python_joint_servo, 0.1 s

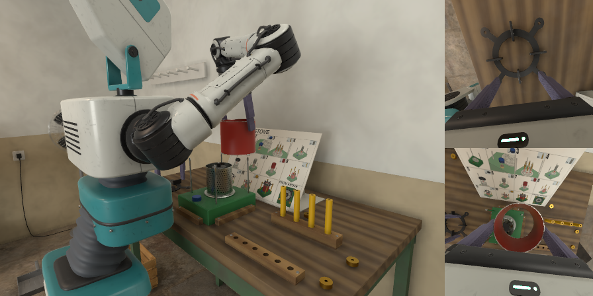R joints 126 17 -91 91 -67 96 75, 435 -33 306, 21 -1 -98, 0 -100 1, 123. L joints 107 75 -111 127 91 -83 -37, 347 313 54, 0 0 -100, 100 2 0, 108. Torso joints 320. Base. Camera -178 -694 398, 62 76 -18, 77 -64 -3
right.servo_j([2.196, 0.299, -1.583, 1.583, -1.171, 1.681, 1.307])
right.gripper.move(0.123)
left.servo_j([1.868, 1.303, -1.942, 2.224, 1.582, -1.456, -0.648])
left.gripper.move(0.108)
torso.move(0.320)
base.move(0.000, 0.000, 0.000)

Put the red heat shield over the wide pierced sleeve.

right.servo_j([2.213, 0.199, -1.559, 1.581, -1.142, 1.662, 1.405])
right.gripper.move(0.113)
left.servo_j([1.877, 1.301, -1.956, 2.224, 1.580, -1.450, -0.646])
